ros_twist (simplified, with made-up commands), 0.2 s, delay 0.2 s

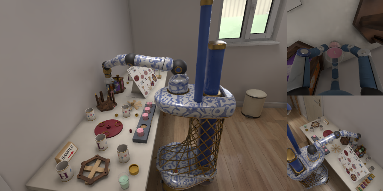R 667 -182 876, -1 3 -100, 87 49 1, 41, tips 0 -30 146, 24 14 146, -23 13 146. Base. Camera 81 1051 1491, 20 -87 -46, -98 -18 -8

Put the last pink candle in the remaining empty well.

twist: {linear: {x: -0.028, y: 0.034, z: 0.179}, angular: {x: -0.01, y: -0.01, z: 0.05}}
gripper: {position: 0.026}
thumb: {thumb_x: 0.000, thumb_y: 0.000, thumb_z: 0.000}
index: {index_x: 0.000, index_y: 0.000, index_z: 0.000}
middle: {middle_x: 0.000, middle_y: 0.000, middle_z: 0.000}
cmd_vel: {linear: {x: 0.000, y: 0.000}, angular: {z: 0.00}}
